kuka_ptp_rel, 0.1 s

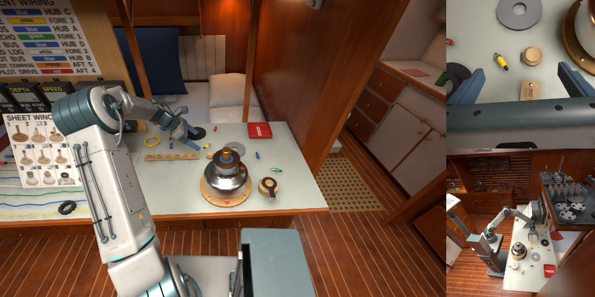R joints 58 43 -26 88 -29 55 -73, 61 -585 96, -64 -14 -76, -21 98 0, 104. Torso joints 556. Base. Head -89 43. Camera -75 67 653, 2 -73 -68, -100 -2 0

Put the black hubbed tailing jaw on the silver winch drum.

PTP_REL {A1 2.40, A2 2.75, A3 1.67, A4 -6.09, A5 1.59, A6 1.57, A7 -2.90}
